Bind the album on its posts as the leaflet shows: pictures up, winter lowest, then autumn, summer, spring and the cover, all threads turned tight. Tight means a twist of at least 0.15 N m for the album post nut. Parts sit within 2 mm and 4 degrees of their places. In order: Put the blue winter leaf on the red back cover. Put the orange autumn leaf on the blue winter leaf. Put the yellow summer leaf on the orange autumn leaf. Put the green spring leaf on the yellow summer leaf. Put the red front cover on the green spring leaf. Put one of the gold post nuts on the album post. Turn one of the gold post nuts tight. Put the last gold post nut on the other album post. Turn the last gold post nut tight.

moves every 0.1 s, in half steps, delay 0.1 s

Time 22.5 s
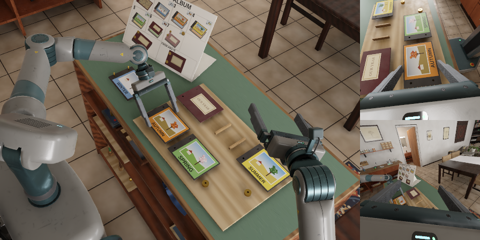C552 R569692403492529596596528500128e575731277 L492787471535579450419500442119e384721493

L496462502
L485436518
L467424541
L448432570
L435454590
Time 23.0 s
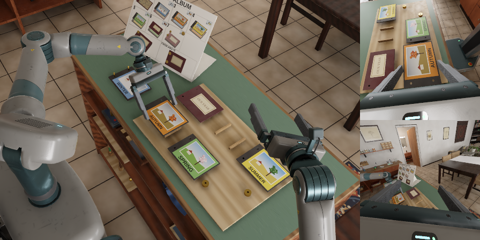C552 R569692403492529596596528500128e575731277 L489777475535580451419500442119e382718493

L425478602e466484495
L423492608
L421498608
L421500608
L419500608500502502500
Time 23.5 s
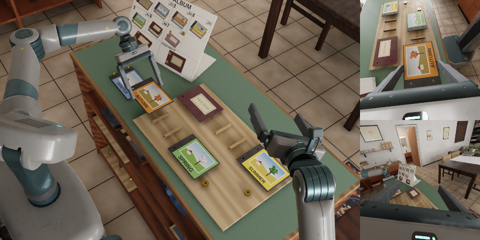C552 R569692404492529595596528499128e575731277 L474773497535579450418500442119e374715492

L421500608
L421504608
L423510604
L431524594
L442534578
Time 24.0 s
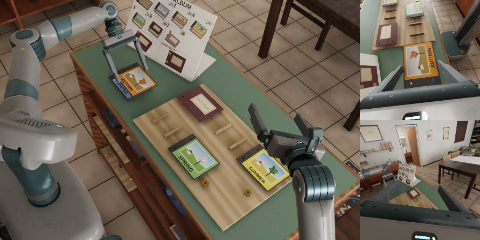C552 R569692404492529595596528499128e575731277 L458774520535579449418499443119e375716492

L463542549
L481542525e526512503
L494532508e516506500
L498520500502500500500
hold
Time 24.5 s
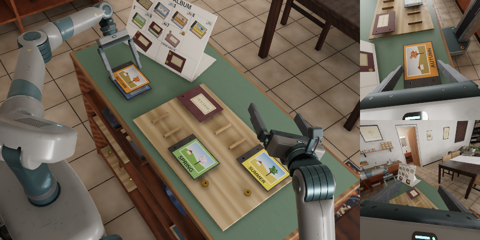C552 R569692404492529595596528499128e575731277 L452782529534579450418499443119e380718493

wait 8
L500496496
hold
hold
L500496496
hold
hold
hold
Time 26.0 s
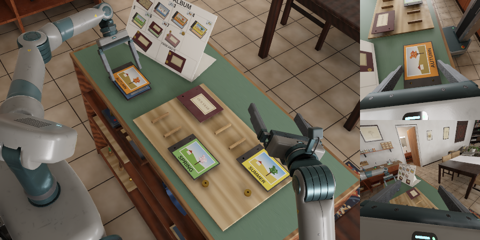C552 R569692404492529595596528500128e575731277 L452783528535579450418500443119e379718493

L500498498
hold
L502502498
L500506496
L500510496
L500510496
L500510498
L500510498
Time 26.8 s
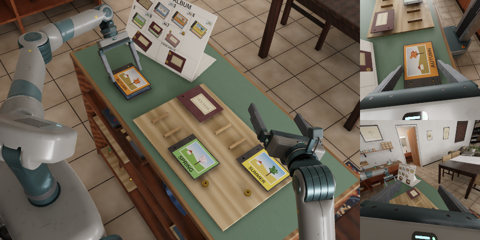C552 R569692404492529595596528500128e575731277 L452785528535579450418500443119e380719493

L500512498
L500512496
L500512496
L498510496
L498508498
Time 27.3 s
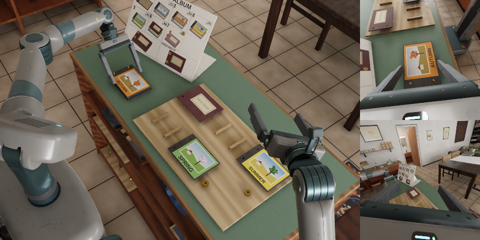C552 R569692404492529595596528499128e575731277 L452788528535579450418500443119e380720493

L500506498
L500502498500500500510
hold
hold
L500498496
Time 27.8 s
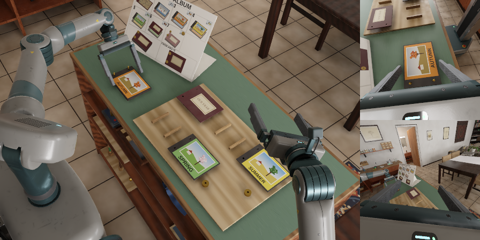C552 R569692404492529595596528499128e575731277 L452790529535579450418499443128e381721493

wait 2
L500478498
L502458494
L517430481
L537416465
L566424444
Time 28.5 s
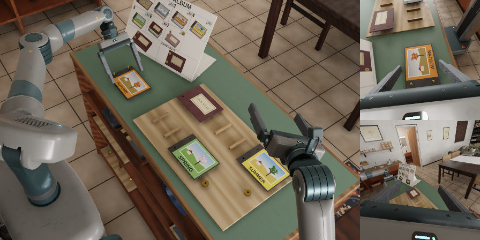C552 R569692404492529595596528500128e575731277 L453785528535579450418499443128e380719493

L588448425
L604474415498500498500
L609488411e532498505
L609496409
L607498409498500498500
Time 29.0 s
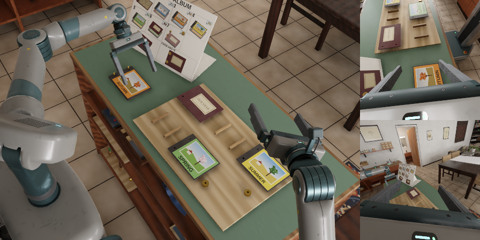C552 R569692404492529595596528499128e575731277 L470775514535579450418499443128e381716493

L609500409
L609500409498500496500
L609500409
L607500409498498496500
L607500409
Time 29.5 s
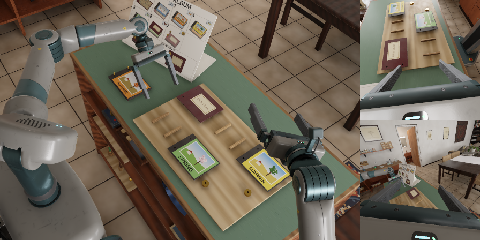C552 R569692404492529595596528499128e575731277 L493775496535578449418500443128e391718494

L607500409498498498500e586508499
L609500411498500498500e590506495
L609500411498500498500e592506491
L609500411498500498500e598510487
L607500409498500498500e602508485
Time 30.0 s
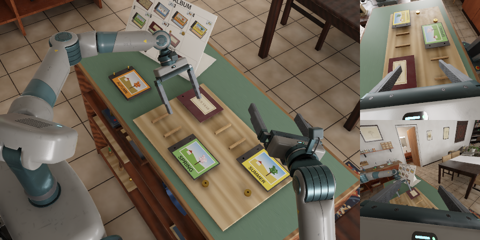C552 R569692404492529595596528499128e575731277 L516776477536577448418500442128e408719494

L607500409e601510479
L607500411498500496500e603506477
L609498411498498496500e603506471
L607502411
L607500411
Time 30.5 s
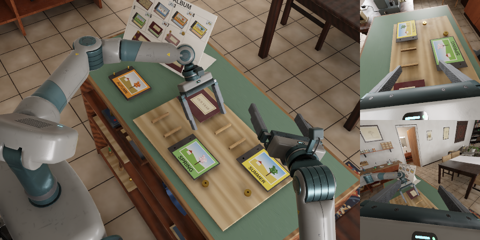C552 R569692403492529596596528499128e575731277 L539776459537576446418500442128e428720490

L607500411
L607500411500500498500
L606500413
L596500421
L580500432
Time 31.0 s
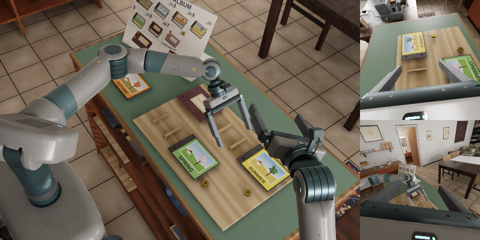C552 R569692403492529596596528499128e575731277 L561777440538575446418499442128e450722481

L561500448
L543500463500498498500
L525498477
L514498488
hold
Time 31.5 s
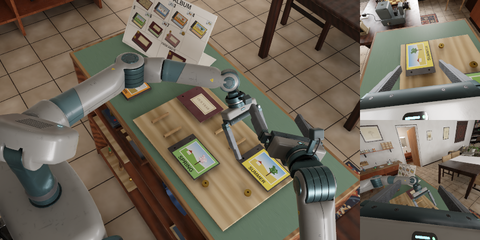C552 R569692403492528596596528500128e575731277 L575777429538575446418500442128e463722472

L500498498
hold
hold
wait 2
L494498502
L494498504
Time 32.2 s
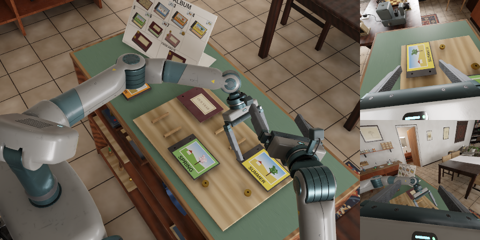C552 R569692403492528596596528500128e575731277 L575777429539575446419500442128e464722471

hold
hold
hold
L508504488
L517514475
L525528463
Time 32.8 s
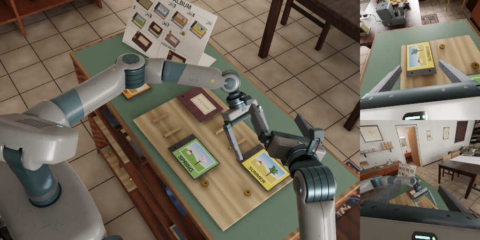C552 R569692403492528596596528500128e575731277 L575778429539575446419500442128e464722471

L527536459
L521538467
L513532478
L506522490
L502512496
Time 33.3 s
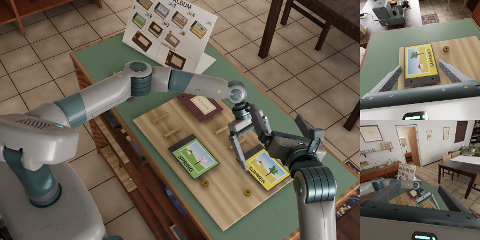C552 R569692403492528596596528500128e575731277 L581785422538575446419500442128e470726466

hold
hold
hold
L496498500500500500483
hold
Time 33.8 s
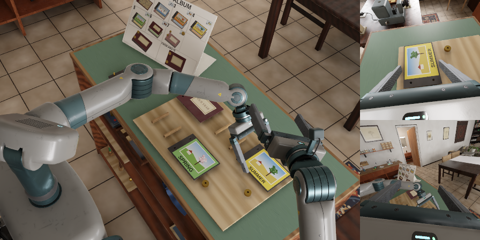C552 R569692403492528596596528500128e575731277 L581786422539575446419500442128e470727465

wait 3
L496498500500500500490
hold
hold
L498480500
L494458502
L476432517e481458525
L451422537
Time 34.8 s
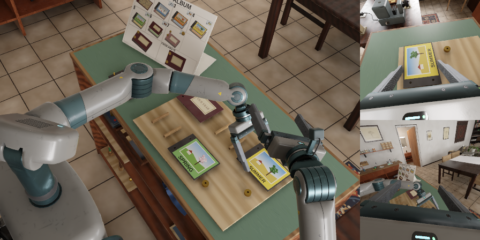C552 R569692403492528596596528500128e575731277 L581784422538575446419500442119e470726465

L424434560
L404454577498502500500
L394476585
L388490587
L388498587
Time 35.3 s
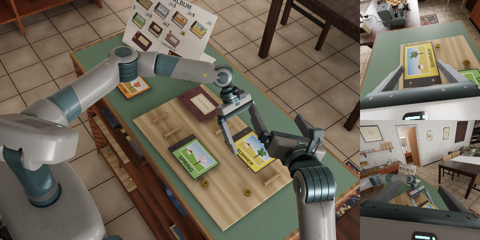C552 R569692403492528596596528500128e575731277 L567773434539575446419500442119e456719478

L388498587
L389500589
L389500589e399502537
L389500589e401496533
L388498587
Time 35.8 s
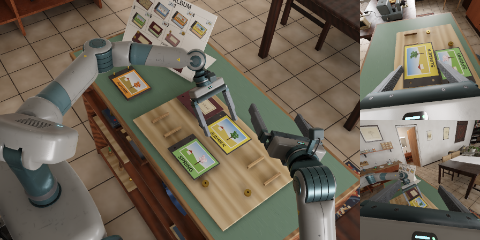C552 R569692403492528596596528500128e575731277 L545773452539575446419500442119e433720489

L388500587
L388500587
L390500587
L390498587
L390498587
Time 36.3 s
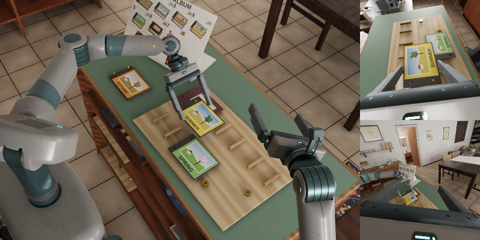C552 R569692403492529596596528500128e575731277 L522773471539575446418500442119e411720494

R498498498 L390500587e428494504
L390500587e432490502
L390500587
L388500587
L390498587
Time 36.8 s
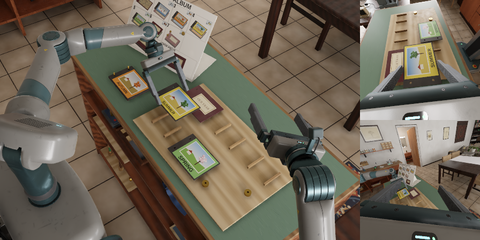C552 R569692403492529596596528500128e575731277 L499773490539575446418500442119e394718495

L390498587
L390498587
L390500587
L390500585
L390502585
